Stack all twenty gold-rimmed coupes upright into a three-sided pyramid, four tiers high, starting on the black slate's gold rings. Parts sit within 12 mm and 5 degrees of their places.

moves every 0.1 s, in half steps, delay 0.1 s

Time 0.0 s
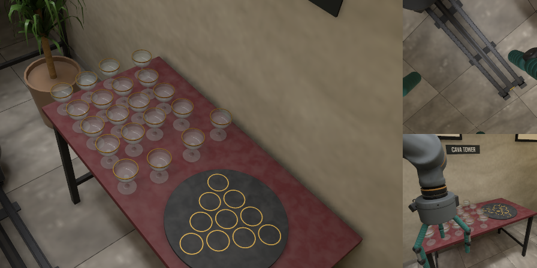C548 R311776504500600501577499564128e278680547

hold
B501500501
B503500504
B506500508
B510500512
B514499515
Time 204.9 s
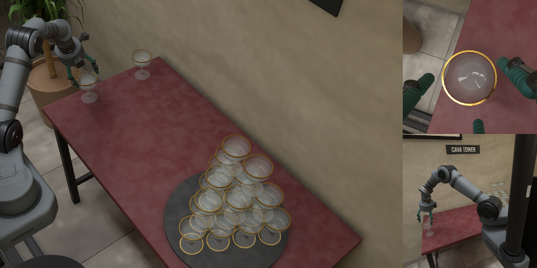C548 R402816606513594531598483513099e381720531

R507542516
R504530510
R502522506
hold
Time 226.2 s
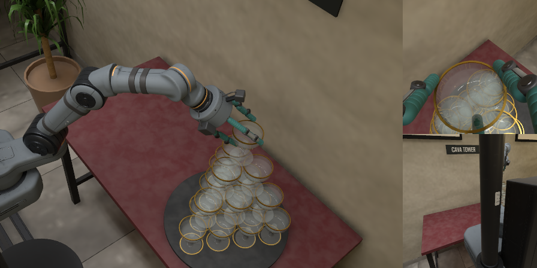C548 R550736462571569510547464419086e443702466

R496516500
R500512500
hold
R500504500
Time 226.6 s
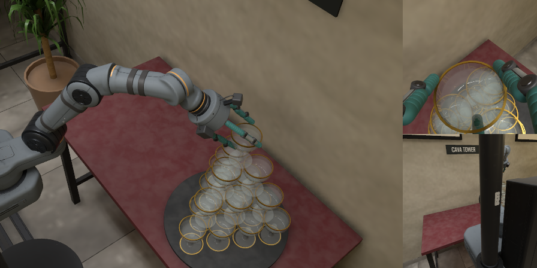C548 R550738462572569510546464419086e441702467

hold
hold
R500504500500500502510
R500504500500500502509
hold
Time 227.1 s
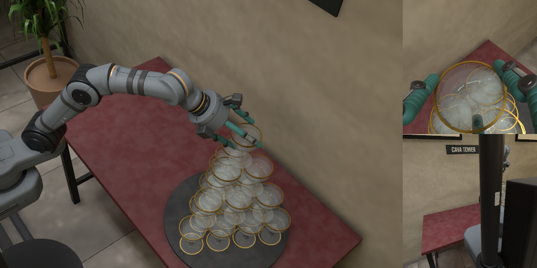C548 R550738462571569510546464419091e442702467

R500500500
R492492498
R476478497
R458460494
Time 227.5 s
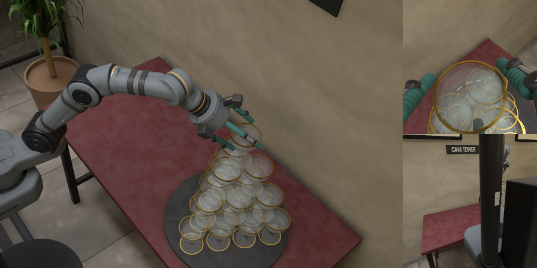C548 R549737461571569510547464419096e440701467

R440446490
R427442487
R417444487
R411448485
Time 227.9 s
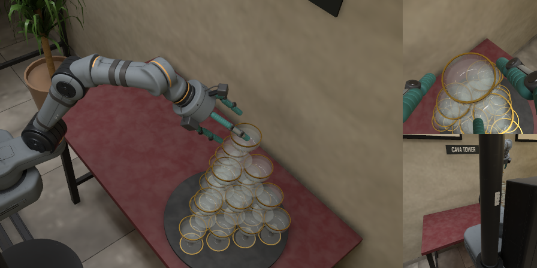C548 R535726460572569510546464419096e427694468

R409450485
R415456487
R424464489
R440474490
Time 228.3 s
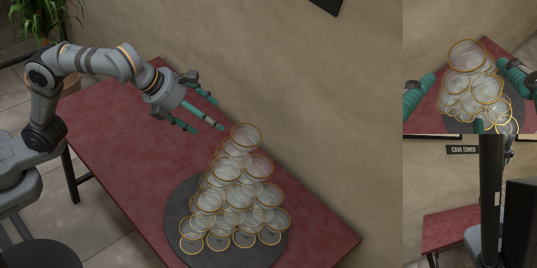C548 R516716457572568510546463419096e413690471

R458482492
R476490495
R490498496
R498500500
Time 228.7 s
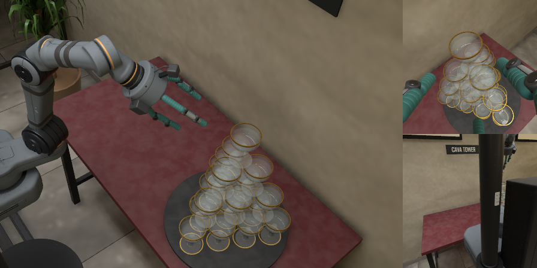C548 R508712456572569510546464419096e409689471

hold
hold
hold
hold
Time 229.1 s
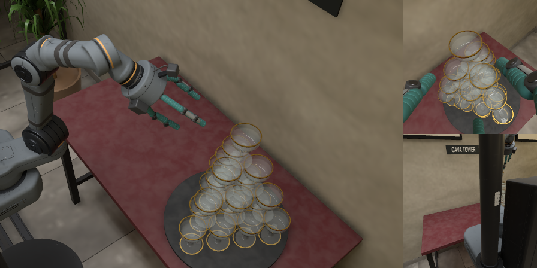C548 R508712456571569510547464419096e409689471

hold
hold
hold
hold
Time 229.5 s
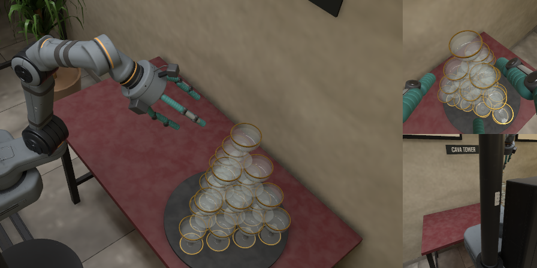C548 R508712456571569510547464419096e409689471

hold
hold
hold
hold
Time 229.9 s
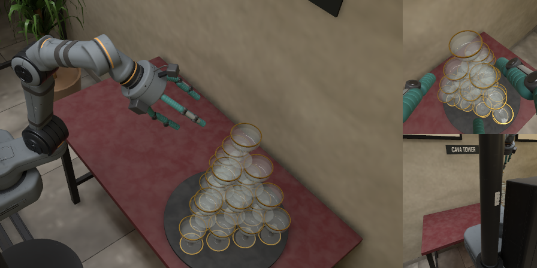C548 R508712456571569510547464419096e409689471

done
